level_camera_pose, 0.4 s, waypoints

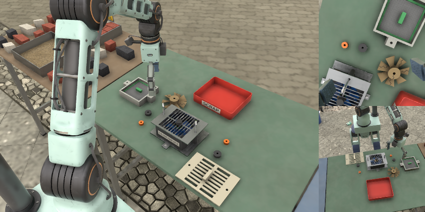R -57 661 846, 0 100 -1, 7 1 100, 138. Base. Camera 812, -4 68 73, 100 6 0
R486665461500600499507501600138 B500500500

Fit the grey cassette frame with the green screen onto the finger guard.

R470683484500600500549500587138
